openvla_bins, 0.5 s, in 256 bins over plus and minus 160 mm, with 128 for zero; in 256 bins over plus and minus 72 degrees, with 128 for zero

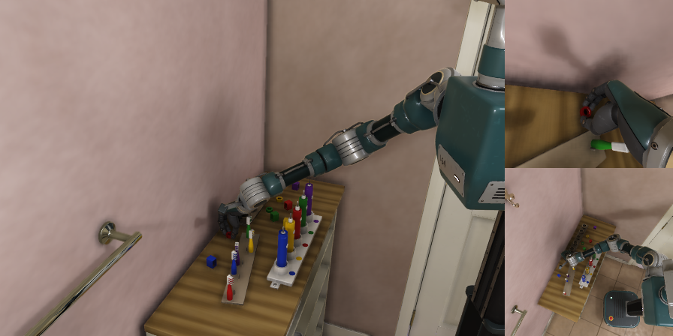R -72 210 1390, -1 89 46, -63 -37 69, 18, tips 15 30 124, 24 63 125, 6 63 124, -10 40 64, -21 39 57. Base. Camera 1703, 1 -89 -46

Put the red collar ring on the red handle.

131 84 104 128 123 125 7 128 124 129 128 129 129 128 129 128 128 128 125 128 128 126 128 128 128
